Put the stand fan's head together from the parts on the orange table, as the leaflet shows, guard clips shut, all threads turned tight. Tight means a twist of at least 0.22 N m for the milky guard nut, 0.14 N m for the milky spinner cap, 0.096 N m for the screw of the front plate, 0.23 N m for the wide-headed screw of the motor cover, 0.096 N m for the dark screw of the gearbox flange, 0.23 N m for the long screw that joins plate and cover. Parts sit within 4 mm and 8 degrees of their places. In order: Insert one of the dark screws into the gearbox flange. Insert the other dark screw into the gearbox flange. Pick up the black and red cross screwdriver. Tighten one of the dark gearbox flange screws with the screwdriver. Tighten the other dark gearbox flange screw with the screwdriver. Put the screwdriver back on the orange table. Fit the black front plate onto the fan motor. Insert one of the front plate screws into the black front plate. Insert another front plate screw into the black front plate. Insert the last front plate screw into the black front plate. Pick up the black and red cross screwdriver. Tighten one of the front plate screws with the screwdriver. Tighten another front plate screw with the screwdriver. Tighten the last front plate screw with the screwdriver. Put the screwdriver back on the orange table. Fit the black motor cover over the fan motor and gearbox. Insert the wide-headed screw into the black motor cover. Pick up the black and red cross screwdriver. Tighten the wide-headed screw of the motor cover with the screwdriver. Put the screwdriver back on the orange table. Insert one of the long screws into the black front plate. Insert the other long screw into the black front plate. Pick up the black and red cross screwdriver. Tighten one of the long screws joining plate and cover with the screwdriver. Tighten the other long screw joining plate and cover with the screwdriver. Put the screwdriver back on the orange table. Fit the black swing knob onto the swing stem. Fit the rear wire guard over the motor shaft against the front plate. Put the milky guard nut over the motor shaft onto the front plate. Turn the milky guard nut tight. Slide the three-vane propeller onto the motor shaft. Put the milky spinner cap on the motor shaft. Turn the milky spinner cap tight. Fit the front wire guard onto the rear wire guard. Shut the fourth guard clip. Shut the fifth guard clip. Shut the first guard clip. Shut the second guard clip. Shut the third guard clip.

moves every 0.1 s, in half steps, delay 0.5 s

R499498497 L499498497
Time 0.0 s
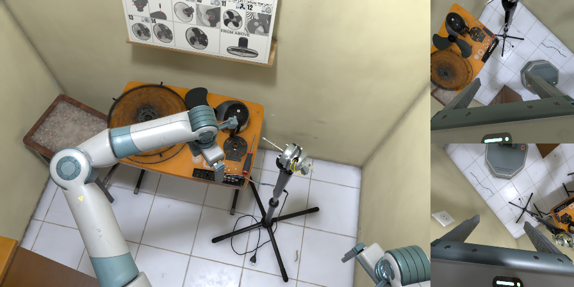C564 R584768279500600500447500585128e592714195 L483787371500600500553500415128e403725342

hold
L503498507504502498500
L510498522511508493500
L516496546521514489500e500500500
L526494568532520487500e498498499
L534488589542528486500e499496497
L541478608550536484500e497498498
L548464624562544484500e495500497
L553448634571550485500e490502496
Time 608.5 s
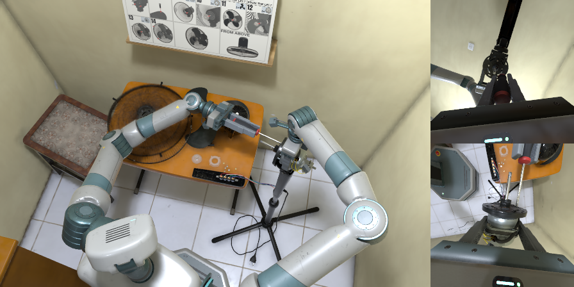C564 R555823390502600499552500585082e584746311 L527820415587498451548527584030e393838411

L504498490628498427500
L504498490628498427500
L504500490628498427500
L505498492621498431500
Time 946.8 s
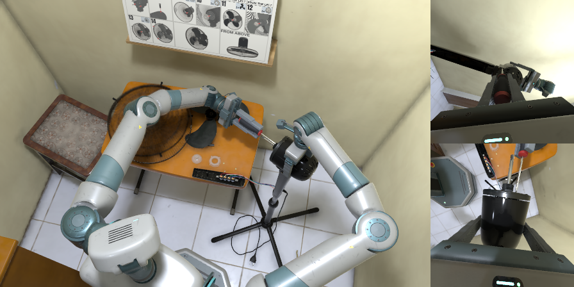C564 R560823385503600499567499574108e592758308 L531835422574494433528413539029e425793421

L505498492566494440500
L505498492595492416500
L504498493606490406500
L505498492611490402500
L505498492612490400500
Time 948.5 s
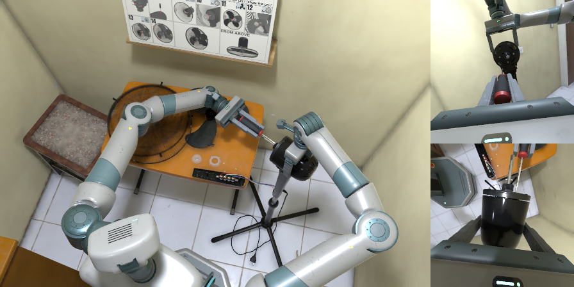C564 R560823385503600499568499574108e592758308 L531835422574494433437529428029e417806421

L505498492613490398500e503534488
L505496492613490398500e506536487
L505496492613490398500e506534487
L505496492613490398500e508532486
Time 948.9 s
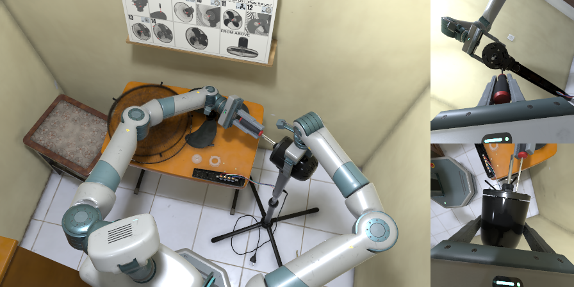C564 R560823385503600499568499574108e592758308 L531835422574494433474589463029e416810420

L505498492613490398500e508532486
L505498492613490398500e510532485
L505498492613490398500e508532484
L505496492613490398500
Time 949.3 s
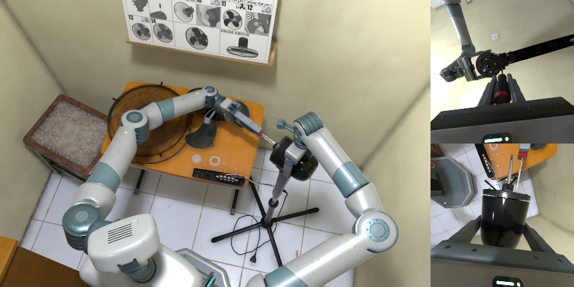C564 R560823385503600499568499574108e592758308 L531835422574494433527594521029e415815418

L505496492613490398500
L505498492614490397500
L505498492614490397500
L505498492613490398500e515528483
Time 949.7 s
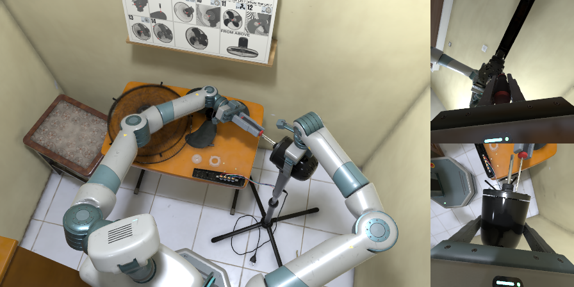C564 R560823385503600499568499574108e592758308 L531834422574494433563540566029e415820417

L505498492613490398500e514524485
L504498493607490404500
L504498493581492428500
hold
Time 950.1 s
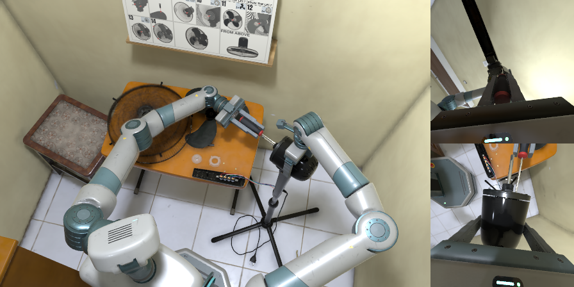C564 R560823385503600499568499574108e592758308 L531834422574494433560461570029e415825415

L504496493522498480500
hold
hold
hold
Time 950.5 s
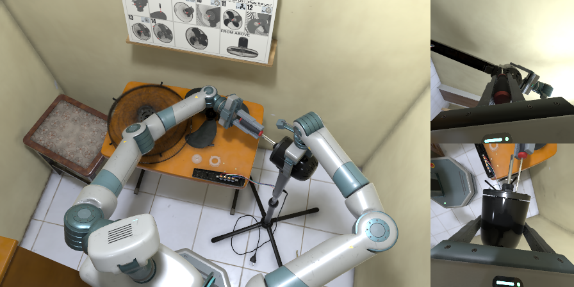C564 R560823385503600499568499574108e592758308 L531835421574494433523409534029e416828413

L498498499
L493498503496500502500
L492498505468502529500
L492498505435506559500
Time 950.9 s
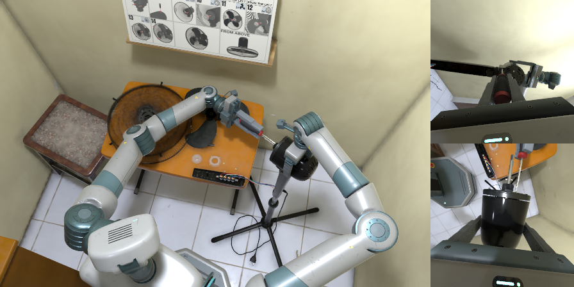C564 R560823385503600499568499574108e592758308 L531835421574494433515405526029e416829412

L493496503408508584500
L497496501394510594500
L498498499389510598500e501470513
L498498499388510600500
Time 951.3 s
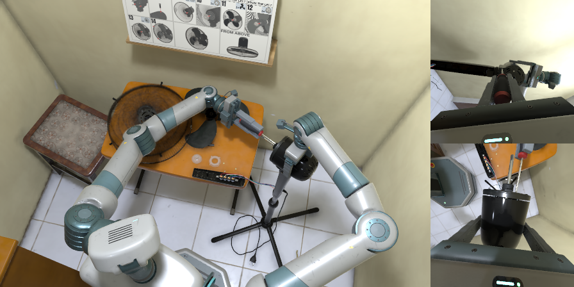C564 R560823385503600499567499574108e592758308 L531835422574493433518406529029e416829413

L498498499388508600500
L498498499388508600500
L498498499388510600500
L498498499388510600500
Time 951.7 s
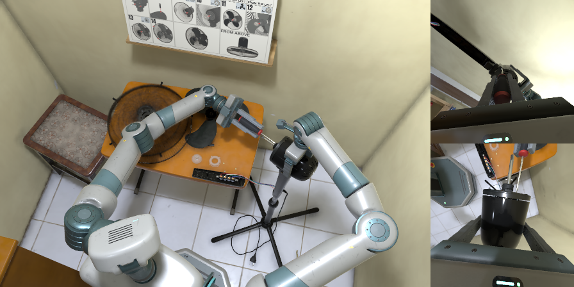C564 R560823385503600499567499574108e592758308 L531835422574493433556451567029e415825414

L498498499388510600500e510468511
L498498499388510600500
L498500499388510600500
L498500499388510600500
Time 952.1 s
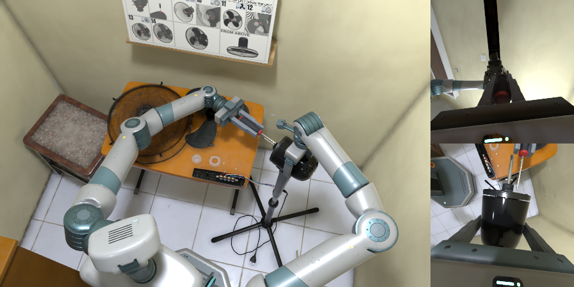C564 R560823385503600499567499574108e592758308 L530834422574493433565530570029e414821416

L498500499388510600500
L498498499388510600500e516468508
L499498497388510600500
L499498497388510600500
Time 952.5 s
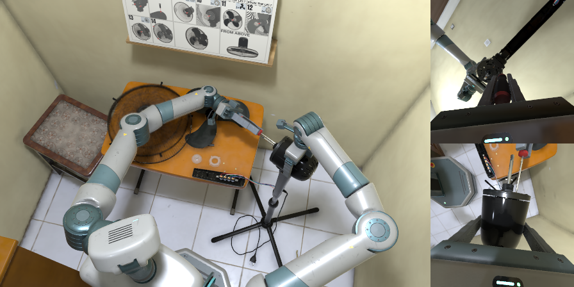C564 R560823385503600499567499574108e592758308 L531834422574493433533590528029e414816418

L499498497390510601500
L497498498388510600500
L497498498387510602500
L497498498387510602500e521470504
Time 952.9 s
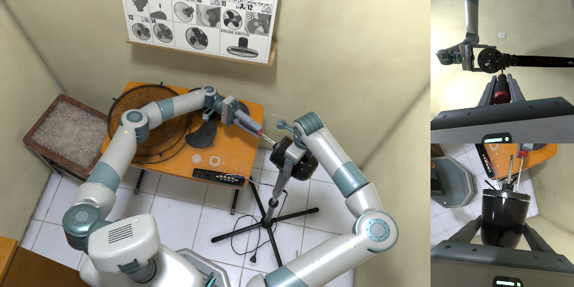C564 R560823385503600499567499574108e592758308 L531835423574493433480593468029e415812420

L499498497388510600500
L499498497388510600500
L499498497388510600500
L497496498388510600500
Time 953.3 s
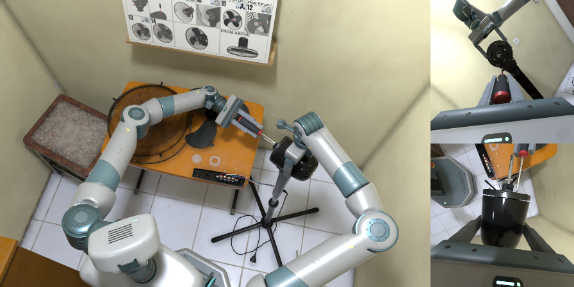C564 R560823385503600499567499574108e592758308 L530835422574494434440537429029e416807421

L497496498388510600500e526478500
L497496498386510599500
L498496499386510599500
L499498497391510595500
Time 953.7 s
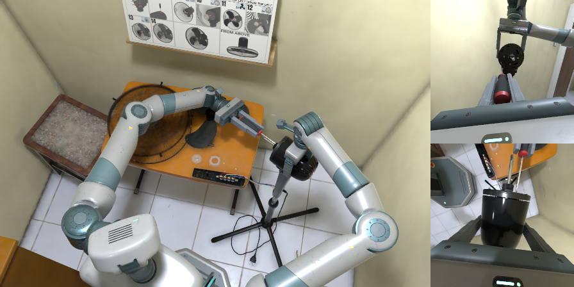C564 R560823385503600499567499574108e592758308 L531835422574494433438457435029e418802421

L499496497415508576500e524486496
L499498497440506555500
L498498499461504537500
L498498499469502528500
